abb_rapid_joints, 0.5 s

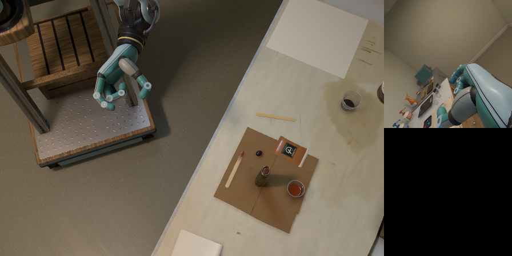R joints -81 30 -30 124 -86 72 -124, 691 223 282, 99 12 -10, 12 -99 3, 36, tips 16 11 115, 16 81 114, 6 43 74, -10 40 66, -21 39 60. Torso joints 623. Camera 1094 252 1098, -35 10 -93, 31 95 -2
MoveAbsJ [-81.1,29.9,-30.1,123.9,-85.6,71.8,-124.3], vmax, fine, tool0;
g_MoveTo 36.2;
Set_thumb [15.6,11.3,115.0];
Set_index [15.6,81.4,114.0];
Set_middle [5.9,43.5,74.1];
Set_ring [-10.2,40.1,66.3];
Set_little [-21.4,39.3,59.6];
Set_torso [622.6];

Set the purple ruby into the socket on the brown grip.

MoveAbsJ [-77.5,25.6,-29.5,130.9,-112.1,56.6,-118.2], vmax, fine, tool0;
g_MoveTo 18.2;
Set_thumb [17.2,23.5,106.2];
Set_index [17.0,69.1,107.6];
Set_middle [5.9,43.5,74.0];
Set_ring [-10.2,40.1,66.2];
Set_little [-21.2,39.4,59.6];
